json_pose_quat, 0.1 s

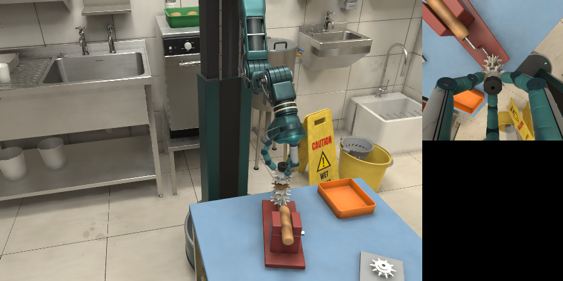R 596 -146 1029, 1 0 -100, -99 11 -1, 35, tips 0 -26 153, 22 13 153, -23 13 152. Base. Camera 1274 -640 1591, -80 33 -50, 39 92 -2
{"arm": {"position": [0.596, -0.146, 1.029], "rotation": [0.004, -0.667, 0.745, -0.004], "gripper": 0.035, "thumb": [0.000, -0.026, 0.153], "index": [0.022, 0.013, 0.153], "middle": [-0.023, 0.013, 0.152]}, "base": [0.000, 0.000, 0.000]}

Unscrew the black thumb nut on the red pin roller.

{"arm": {"position": [0.595, -0.146, 1.028], "rotation": [0.002, -0.670, 0.743, 0.000], "gripper": 0.026, "thumb": [0.000, -0.021, 0.153], "index": [0.018, 0.010, 0.153], "middle": [-0.019, 0.011, 0.152]}}
